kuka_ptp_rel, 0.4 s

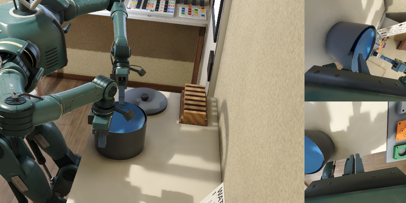R joints 117 68 -119 129 -84 82 -122, 344 -271 183, -1 0 -100, 0 -100 0, 5. L joints 90 51 -115 126 -101 19 -96, 365 27 137, 13 -76 -63, 10 -62 78, 17. Torso joints 410. Base. Camera 518 -1336 1081, -2 83 -56, 99 8 8

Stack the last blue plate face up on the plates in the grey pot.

R: GRIP(7.4)
L: PTP_REL {A1 7.48, A2 -6.83, A3 1.56, A4 -0.10, A5 3.52, A6 17.30, A7 7.93}
L: GRIP(17.8)
